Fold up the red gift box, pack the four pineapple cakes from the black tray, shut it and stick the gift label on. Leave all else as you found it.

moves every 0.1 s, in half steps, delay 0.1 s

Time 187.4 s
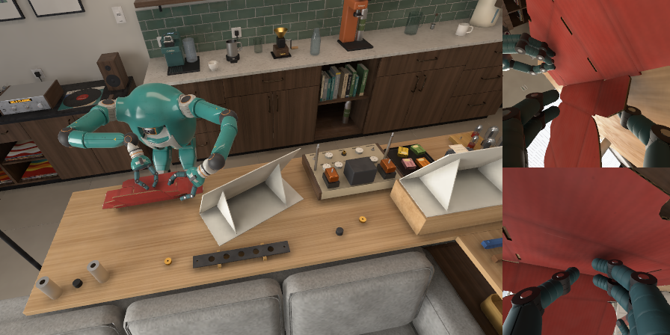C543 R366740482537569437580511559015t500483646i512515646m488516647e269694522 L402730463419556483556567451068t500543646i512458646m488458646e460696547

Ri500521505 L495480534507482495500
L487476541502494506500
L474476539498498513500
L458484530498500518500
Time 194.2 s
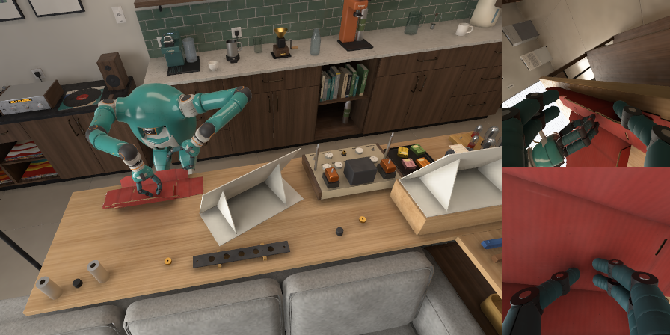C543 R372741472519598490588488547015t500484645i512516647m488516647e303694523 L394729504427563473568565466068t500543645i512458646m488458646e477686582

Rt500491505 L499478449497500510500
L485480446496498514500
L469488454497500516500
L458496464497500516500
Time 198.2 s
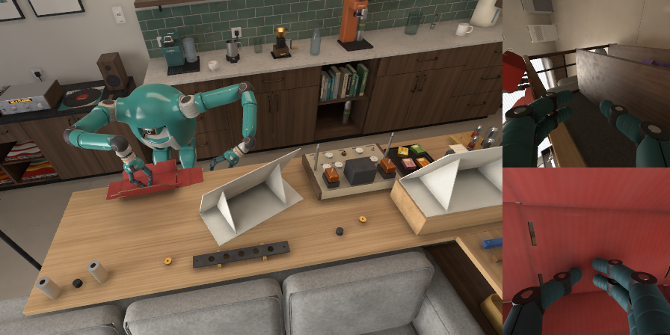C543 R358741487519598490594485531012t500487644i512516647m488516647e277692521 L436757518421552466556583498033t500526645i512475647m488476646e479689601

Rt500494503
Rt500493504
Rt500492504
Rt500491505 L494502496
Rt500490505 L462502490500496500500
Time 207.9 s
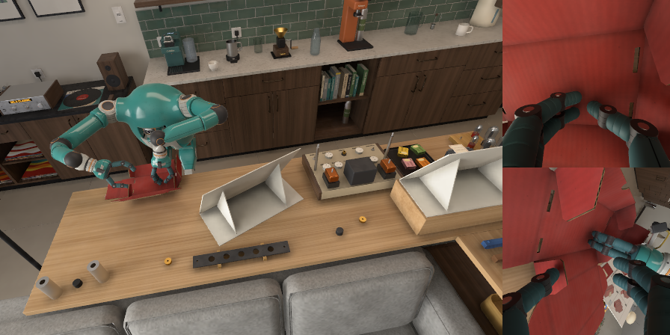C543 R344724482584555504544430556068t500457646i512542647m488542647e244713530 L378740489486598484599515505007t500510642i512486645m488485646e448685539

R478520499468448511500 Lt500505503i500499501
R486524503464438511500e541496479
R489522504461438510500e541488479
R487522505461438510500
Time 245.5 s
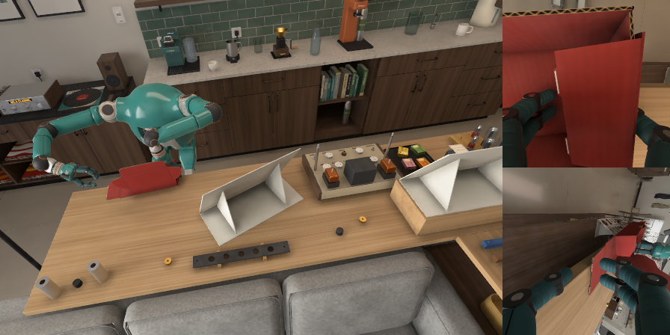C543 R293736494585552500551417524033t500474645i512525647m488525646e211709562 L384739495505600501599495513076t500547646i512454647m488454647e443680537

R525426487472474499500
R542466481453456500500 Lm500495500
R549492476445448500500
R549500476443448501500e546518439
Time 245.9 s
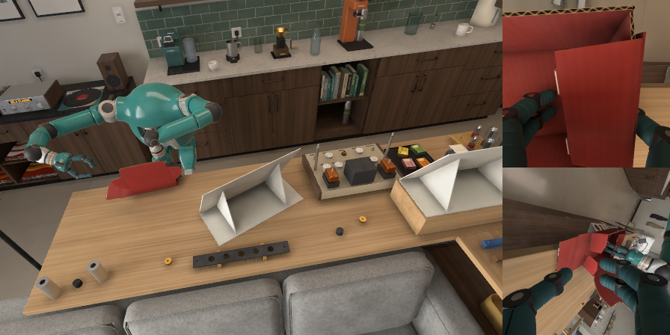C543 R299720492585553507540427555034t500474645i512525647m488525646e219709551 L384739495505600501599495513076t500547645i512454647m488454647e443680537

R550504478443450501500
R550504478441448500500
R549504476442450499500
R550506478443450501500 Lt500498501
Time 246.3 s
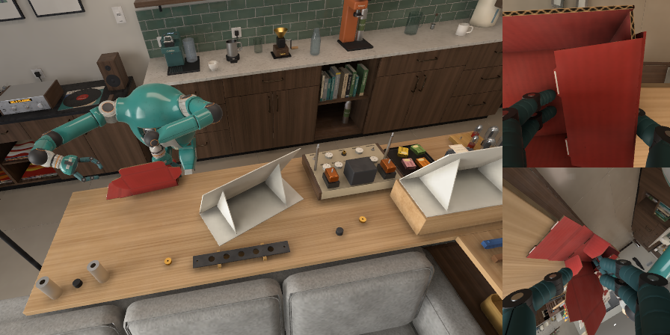C543 R310720488581557516511460591034t500474645i512525647m488525646e230713539 L384739495505600501599495513076t500547645i512454647m488454646e443681537

R550506478443450501500e555498457
R548504479445452500500
R529502487466470501500
R509500495487490500500 Lt500499500
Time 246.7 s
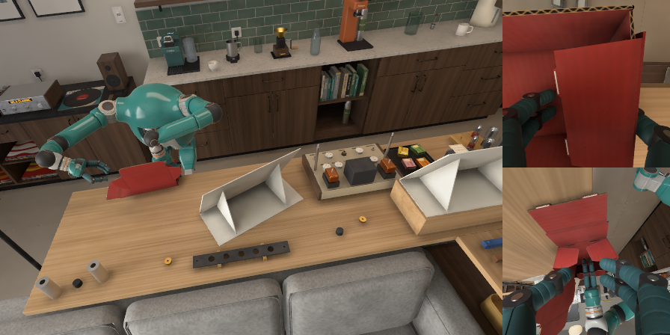C543 R319721484575563519480495598034t500474645i512525647m488525646e239712533 L384739495505600501599495513076t500547646i512454647m488454646e443680537

hold
hold
hold
hold
Rt500492500i500509500m500509500
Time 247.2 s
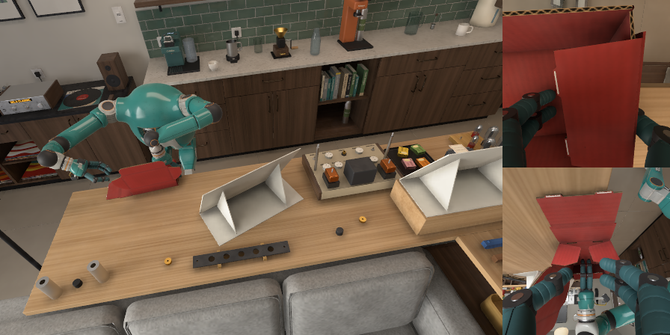C543 R320721483574564519475500597034t500474645i512525647m488525646e241712532 L384739495505600501599495513076t500547646i512453647m488454646e443680537

Rt500483500i500517500m500517500 Li500500501
Rt500476500i500524500m500524500
Rt500475500i500527500m500527500
Rt500474500i500524500m500527500 Lm500496501
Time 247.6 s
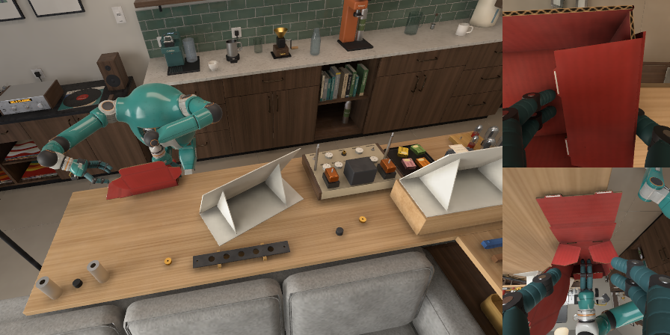C543 R320721484574564519475500597071t500455646i512543647m488543647e241712532 L384739495505600501599495513076t500547646i512454647m488454646e443680537

Rt500472499i500527499m500524500
Rt500473495i500528494m500524495 Li500501500
Rt500475489i500529487m500528487
Rt500474482i500529482m500531482
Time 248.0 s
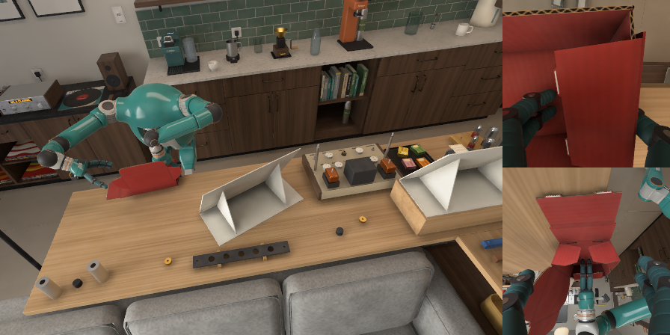C543 R320721484574564519475500597126t500418642i512581642m488579643e241712532 L384739495505600501599495513076t500547646i512454647m488454647e443680537

Rt500481485i500521486
R506508500t500504503i500492505m500493505
R529528505t500505504i500493504m500493504
R553548511t500502501i500497501m500497501
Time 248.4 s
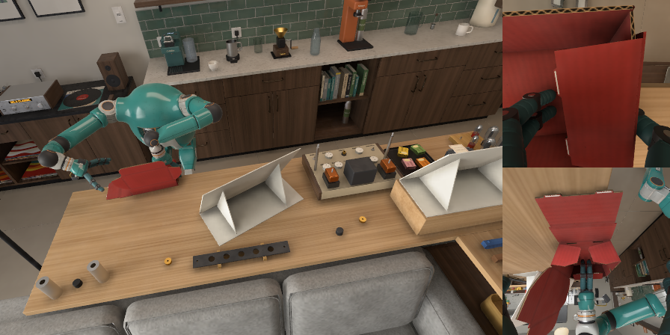C543 R321722484574564519475500597126t500406633i512593635m488593635e241713532 L384739495505600501599495513076t500547646i512454647m488454647e443680537

R562554512
R560548513i500504497
R555538512e516516492
R551530512 Lt500499500
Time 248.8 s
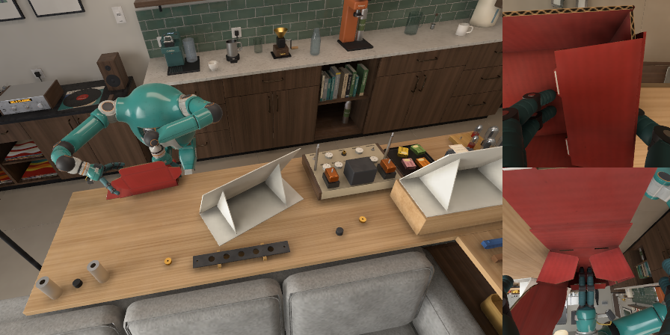C543 R336734488574564519475500597126t500405632i512594634m488594634e245720530 L384739495505600501599495513076t500547646i512454647m488454647e443681537

R546526511 Lt500499499
R542522511
R525514506
hold
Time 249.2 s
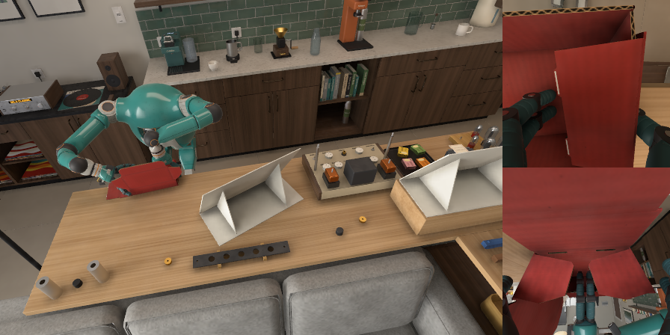C543 R344738490574564519475500597126t500405632i512594634m488594633e248722529 L384739495505600501599495513076t500547645i512454647m488454647e443681537

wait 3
Lt500498501
Lm500495500
hold
R499502498
hold
hold
R500502500t500504504i500495504m500495504
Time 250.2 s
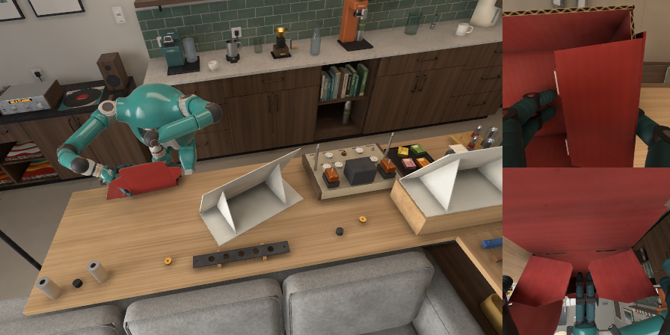C543 R344738490574564519475500597126t500405632i512594634m488594633e248722529 L384739495505600501599495513076t500547646i512454646m488454646e443681537

R503502501t500510509i500488509m500488509
R503504501t500511509
R503504501t500514509i500488507m500489507
R505504502t500501500i500485506m500497501 Lm500496501
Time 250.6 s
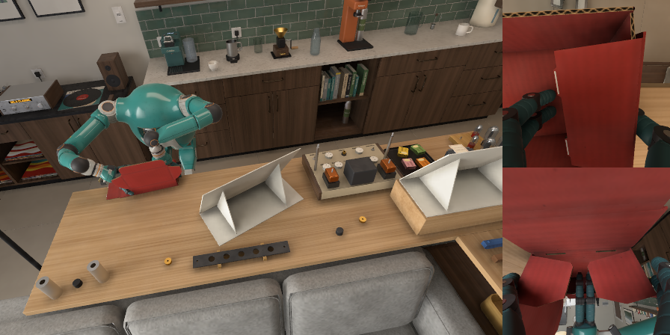C543 R344738490575564519476500597126t500412638i512584641m488587639e248723529 L384739495505600501599494513076t500547646i512454646m488454646e443681537

R507506502t500505502i500497501m500495502 L500510500
R508508504t500512505i500494502m500489505 L501502502502498499500
Rt500523510i500489504m500481508 L501490504501498504500
R505504502t500529510i500482506m500476509 L502478506498498511500t500499500
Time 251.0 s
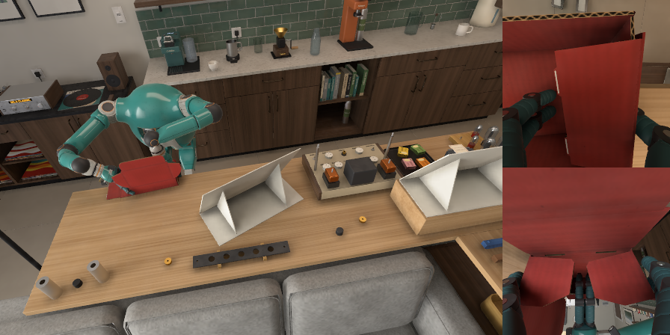C543 R344739491575564519476500597126t500422643i512573646m488579643e248723529 L384739495504600501599496514078t500547646i512454647m488451647e443681537

L503468509495498521500m500501500
Rt500522506i500480506m500481506 L504464511494498530500i500499500m500503499
Rt500520505i500477505m500485505 L504466511491500535500
R503504501t500522505i500476505m500484505 L505468513491500539500
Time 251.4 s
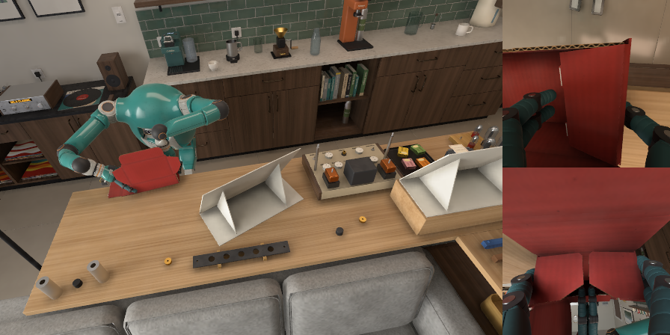C543 R345738491575564519475500597120t500431647i512569648m488569647e248723529 L385732497487599497598513515078t500548646i512454647m488452647e450680542

Rt500521504m500485504 L505472515489500542500t500497500m500501500
L507474514489500542500t500496499
R503504501501500502500t500520504m500486504 L507476514491500539500
Rt500518504i500477504m500487504 L505486509494500525500t500495500
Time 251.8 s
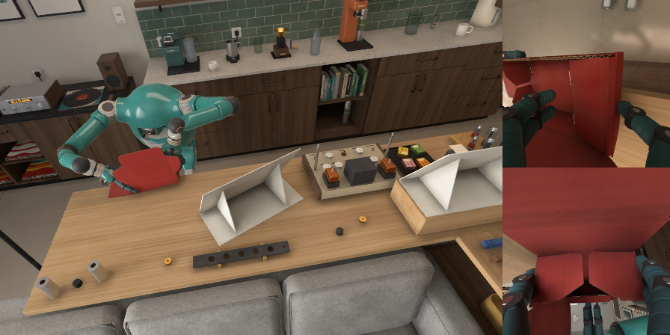C543 R345738491575564519475500597120t500431647i512568648m488569647e248723529 L386726500458590489590543512078t500549645i512454647m488454647e463683555

Rt500517504i500478504m500489504 Lt500495500
Rt500516504i500479504
Rt500515504m500490503 L497500499
Rt500511503i500485503m500492502 L498500501t500497500i500504500m500504500
Rt500504501i500495501m500497501 L504500505499500504500t500499500i500512500m500512500
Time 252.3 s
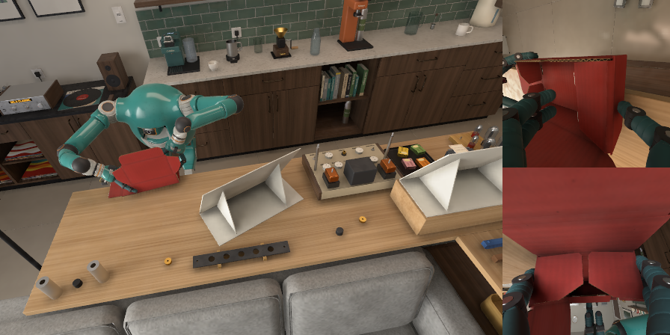C543 R345738491574564519475500597121t500430647i512568648m488570647e248723529 L386725501452587487586550511077t500548645i512454647m488454647e467684560

R502502499t500501500i500499500m500499500 L508500510498500507500i500512500m500512500
Ri500499500m500499500 L510502509499500504500i500512500m500512500
L510504503i500512500m500512500
R500500500t500502501m500499501 L509506501t500495501i500502500m500502500
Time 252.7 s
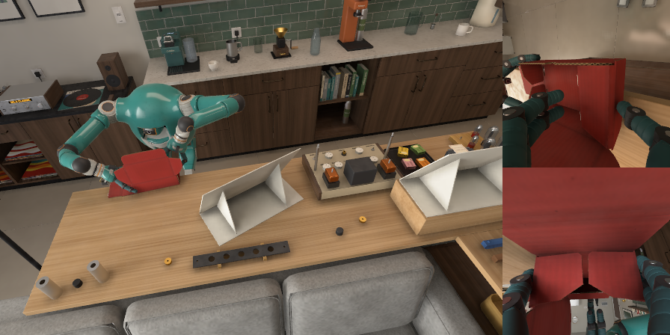C543 R345739491574564519475500597124t500429646i512569648m488570647e249723529 L387725502449585486584553510065t500548645i512465647m488465647e469685563

Ri500498501 L506506500t500492500i500501499m500501499
Rt500503501 L506508500t500490500i500502499m500502499
Ri500497501m500497501 L506508500501500497500
Rt500504501i500497501 L504508501502500493500t500494500i500504500m500504500
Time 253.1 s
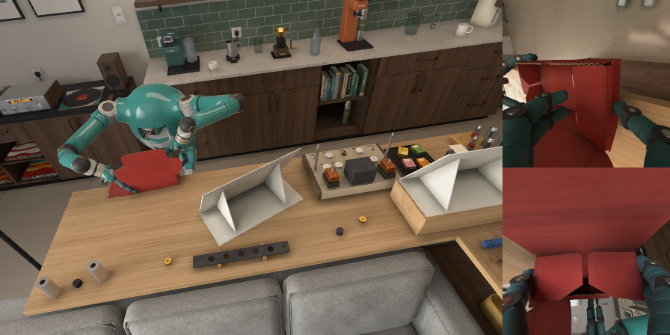C543 R345739491574564519475500597125t500429646i512570648m488572647e248723529 L389726503449585487585552511053t500540645i512471646m488471646e469685564

Ri500496501m500496501 L504510501503500490500t500494500i500504500m500504500
Rt500505501 L504510501502500489500i500504500m500504500
Rt500505502 L504510501502500489500t500495500i500504500m500504500
L502506499502500493500t500494499i500505499m500505499
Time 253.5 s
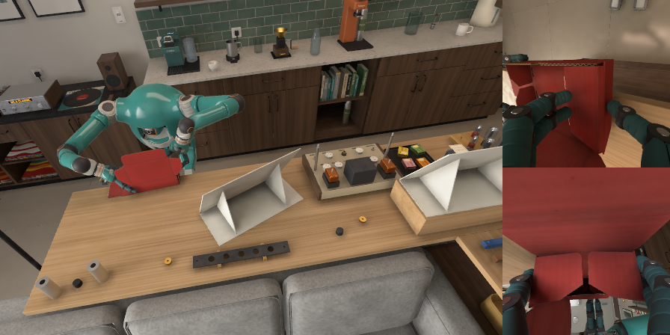C543 R345739491574564519475500597123t500429646i512569648m488570647e248723529 L390728503455588488588547511043t500535645i512475646m488475646e468685563

Ri500496502 Lt500493498i500505499m500505499
Rt500506502i500495502m500497502 Lt500493498i500506499m500506499
Rm500496502 Lt500493499i500506500m500505500
Rt500506502 Lt500495500i500504500
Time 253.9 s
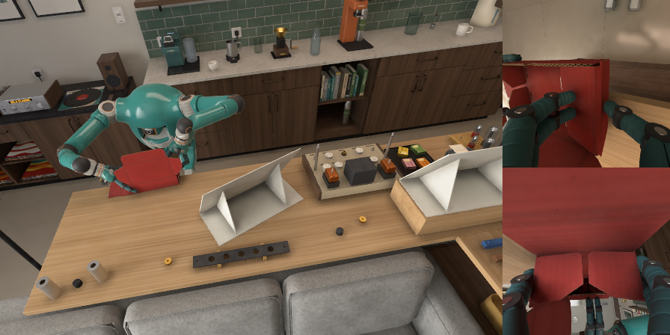C543 R345738491574564519475500597123t500429646i512569648m488571647e248723529 L391729503457590489589544512032t500529644i512480645m488481645e468685562

Ri500494502 Lt500495500i500504500m500503500
Lt500494499i500504499m500503500
Rt500505503i500495502m500496502 Li500504499m500503500
L499500496500502500500
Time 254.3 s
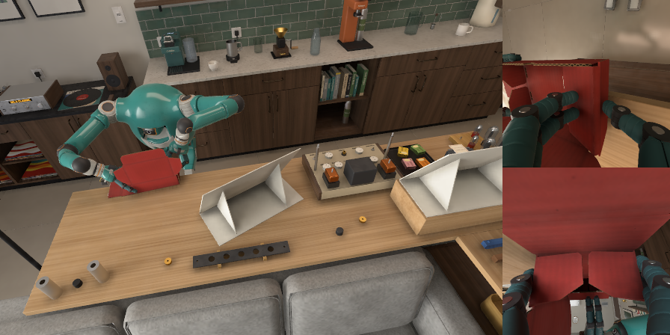C543 R345738491574564519475500597123t500429646i512569648m488571647e248723529 L391729503457590489589544512028t500528645i512483646m488484645e468685562

Rt500506503 L500502494501502497500t500496499i500502500m500500501
L500506494503502490500t500498500i500500501m500499501
L497510497504500482500i500499501m500498501
L493516498505500473500t500499500m500498500
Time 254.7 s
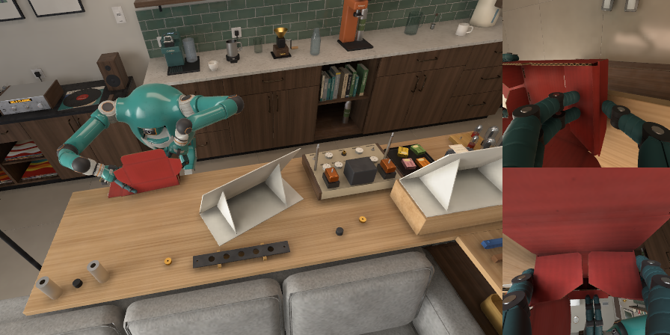C543 R345738491574564519476500597125t500428647i512569649m488571648e248723529 L391730502462592491591539512027t500528645i512484646m488485646e466684558

Rt500508502 L491522499507500466500i500499500m500498500
Rt500509502i500496501m500495501 L490526497509500461500t500501500m500498500e448482444
L492524496511500458500
L494522496509500461500
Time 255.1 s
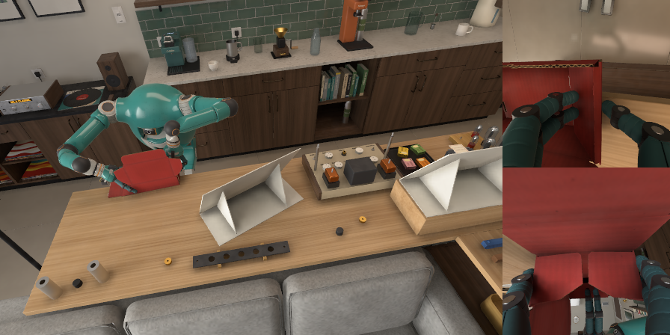C543 R345738491574564519476500597124t500429647i512569649m488571648e248723529 L390734502482598496597518513028t500528645i512483646m488483646e459682550

L496520495507500466500
Rm500496502 L499512498505500477500m500499500
hold
hold
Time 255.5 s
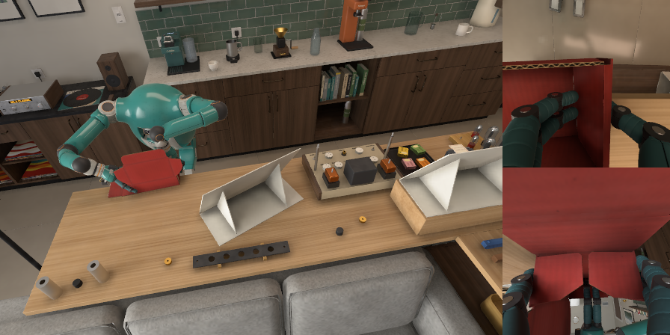C543 R345738491574564519475500597123t500429647i512569648m488571647e248723529 L390737501507600502599493514029t500529645i512482646m488482646e448681541

Rt500507503 L500502500t500498501i500492501m500493501
Li500490501
Rm500494502 Li500490500m500494500
Lt500498500i500493500
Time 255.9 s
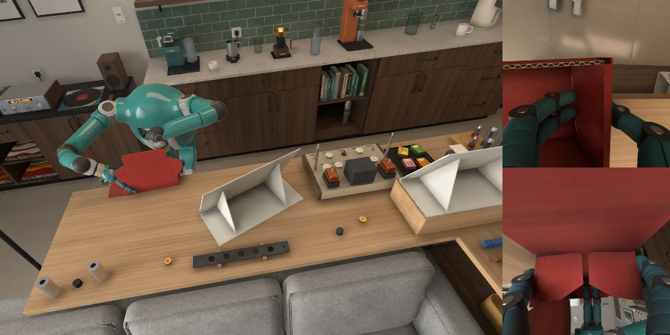C543 R345738491574564519475500597124t500429647i512569648m488572647e248723529 L390738501507600502599493514035t500528646i512475647m488477647e448681541

R500500500500500500500 Li500499500
Li500502500
Rt500508503 Li500504500
R501500502 Lt500498499
Ri500495502 L501500497
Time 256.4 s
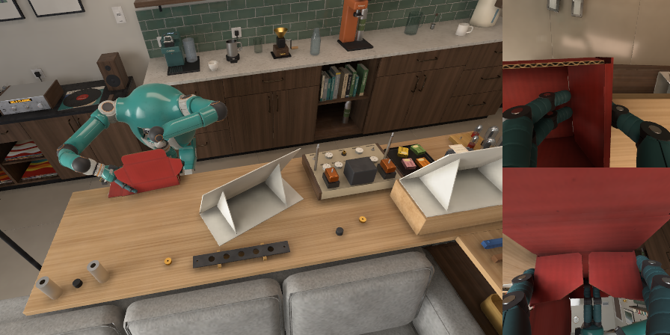C543 R345738491574564519476500597124t500429647i512569648m488571647e248723529 L390738501507600502599493514036t500527646i512473647m488475646e448681541

R503500501t500509502m500494502
Lt500497500i500502500
hold
R500500500500498500500
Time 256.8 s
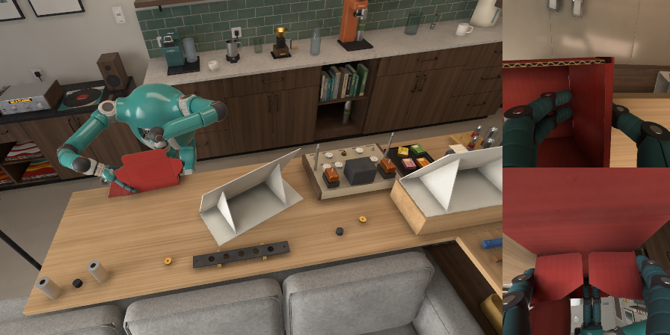C543 R345738491574564519476500597123t500430647i512569649m488571647e248723529 L390738501507600502599493514035t500527646i512474647m488475646e448681541

hold
Li500502499
R500500500500500500500 L500500500
Lt500497499
R501500502t500508503 Li500502500
L498500501
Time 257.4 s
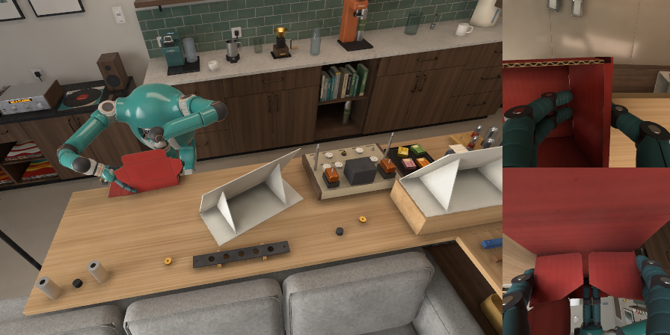C543 R345738491574564519476500597123t500430647i512569649m488571647e248723529 L390737501507600502599493514034t500526646i512475646m488475646e448681541

hold
Rt500508503
hold
Ri500494501 Lt500498499m500502500
L502500499t500499500m500505500
L504502499i500501500
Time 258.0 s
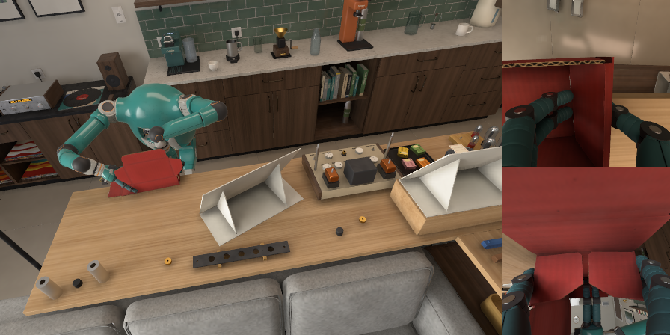C543 R345738491575564519476500597124t500429647i512569648m488571647e248723529 L390737501507600502599493514034t500527646i512476647m488476646e448681541

L508502499t500499500i500501500m500505500
L508502499t500498500i500502500m500501500
L508502499t500491497i500507498m500506498
L508502499t500494499i500504499m500503499
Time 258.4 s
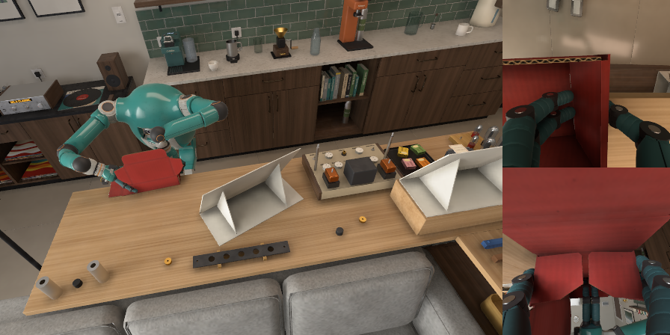C543 R345738491575564519476500597124t500429647i512569648m488571647e248723529 L391738501507600502599493514031t500525646i512476647m488479647e449681541

Ri500495502 L509500501t500495499i500505499m500504499
Rt500509503 Lt500497499i500504499m500504499
L503500501t500496499i500505499m500505499
Rt500509502 Lt500496499i500505499m500505499
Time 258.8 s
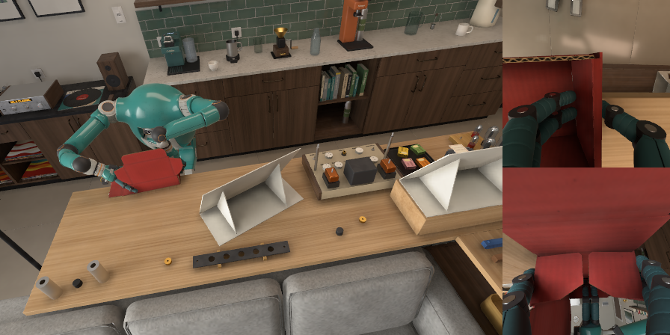C543 R345738491574564519476500597124t500429647i512569649m488571647e248723529 L392738501507600502599493514021t500519644i512480646m488482646e450681542

L502500499t500496499i500506499m500505499
Lt500495499i500506499m500505499
Lt500494499i500506499m500506499
Rm500494503 Lt500494498i500506498
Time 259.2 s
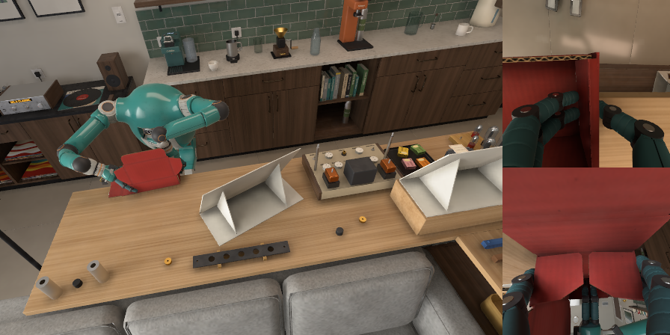C543 R345738491574564519475500597123t500430647i512569648m488571647e248723529 L393738501507600502599493514015t500516643i512484646m488486645e450681542

Lt500493498i500507498m500506498
Lt500492497i500507498m500506498
Lt500491497m500506498
Rm500492503 Lt500491497i500506499m500506499
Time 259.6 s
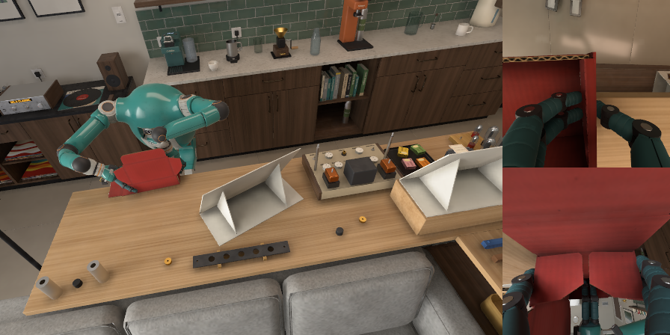C543 R345738491574564519475500597124t500430647i512569648m488573647e248723529 L393738501507600502599493514008t500513643i512488645m488490644e450681542

Rt500507503 Lt500490496i500507498m500506498
Rm500491503 Lt500489496i500508498m500507498
Ri500494502 Lt500488495i500508497m500508497
Rm500491502 L498498501498500507500t500487495i500509497
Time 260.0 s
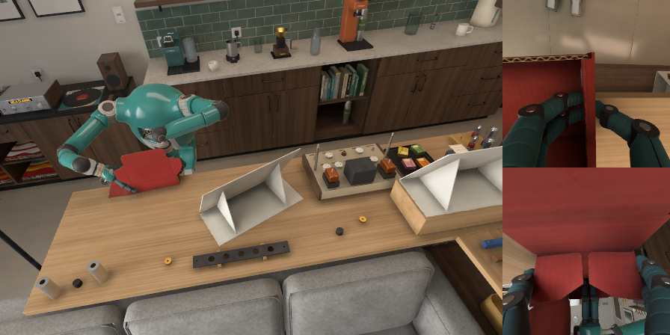C543 R345738491574564519475500597124t500429647i512569649m488572648e248723529 L393738501507600502599493514005t500512643i512489645m488491645e450681542

L500498500496500518500t500485494i500510496m500509497
Rm500492502 L501498502493500524500t500485493m500509496
Ri500494501 L503500501495500523500t500484492i500512495m500511495
L498502501499502509500t500483492i500513495m500512495
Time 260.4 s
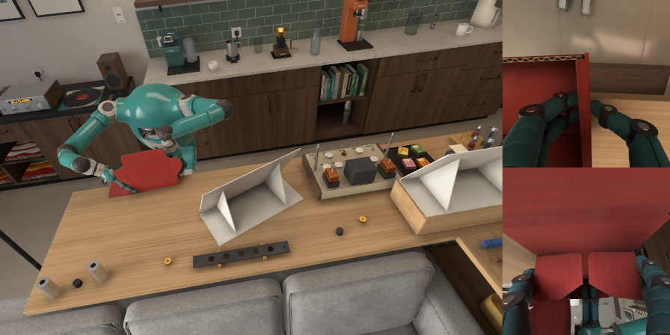C543 R345738491574564519475500597123t500429647i512569649m488570648e248723529 L393738501493600498599507514004t500511643i512489646m488491645e456683547

L496504499502502489500i500514494m500513494
Rt500509502m500494502 L495506498505500473500t500482492
L495510498508500468500
Ri500495502 L495514498506500470500t500480490i500515493m500514494
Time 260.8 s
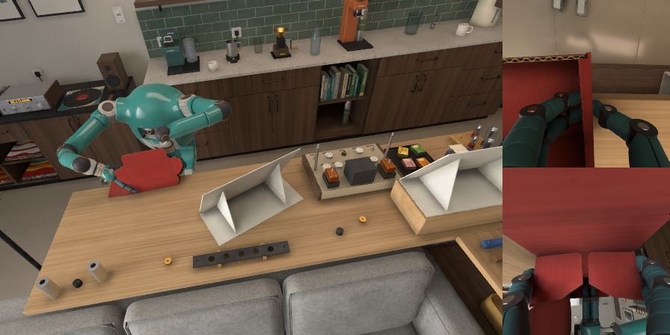C543 R345738491574564519475500597123t500429647i512569648m488570648e248723529 L393739501508600502599492513004t500512644i512490645m488492645e450682542

Rt500509503 L495518498507500476500
Rm500494502 L497518499505500483500
hold
Rm500495502
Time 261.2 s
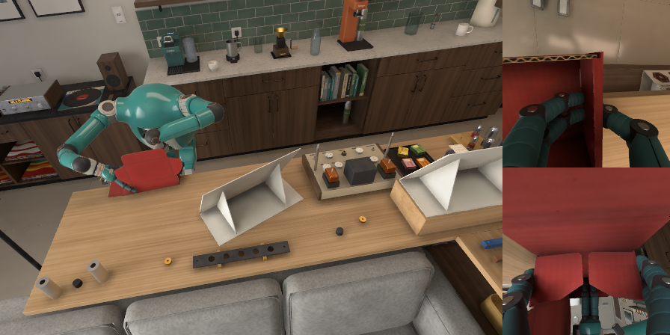C543 R345738491574564519475500597123t500429647i512569648m488570647e248723529 L392739501519598504597480513004t500513644i512491644m488493644e445681538

hold
hold
L502508499500500506500t500489495i500507497m500507497
L504500499498500513500t500499500i500501500m500501500
Rm500494503 L504496501496500518500t500501500i500499500m500499500
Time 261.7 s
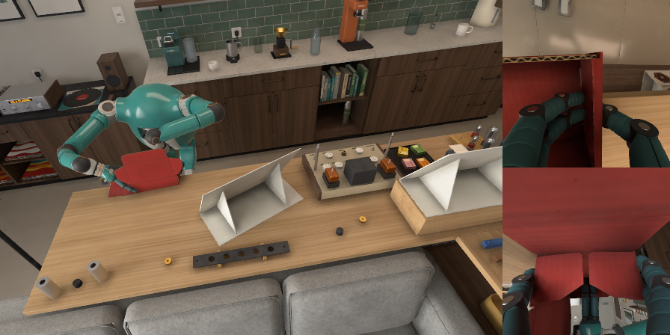C543 R345738491575564519476500597123t500430647i512569648m488571647e248723529 L393739501515599504598485514005t500514644i512490645m488492645e447681539

Rt500508503i500494502 L504490501497500520500t500502500i500497500m500497500
L502476499497500516500t500502500m500497500
L501462497497500510500
Ri500494502m500492503 L501454497t500501499i500499499
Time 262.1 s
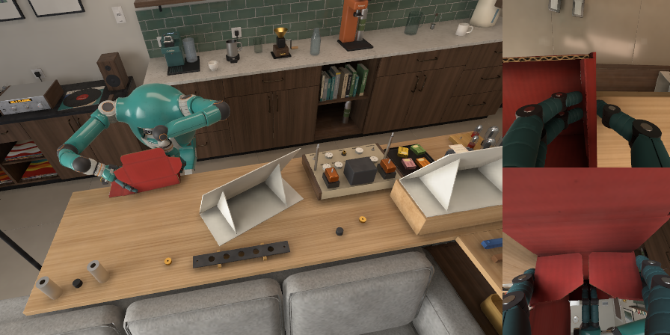C543 R345738491574564519475500597124t500429647i512569649m488573648e248723529 L393734501503600501599497514013t500517645i512487645m488489645e452681543

L501456497499500504500m500500499e499478509
L501454497499500504500
Rt500508502m500492502 L501458497499500504500m500501499
Rm500492502 L501474497t500499500
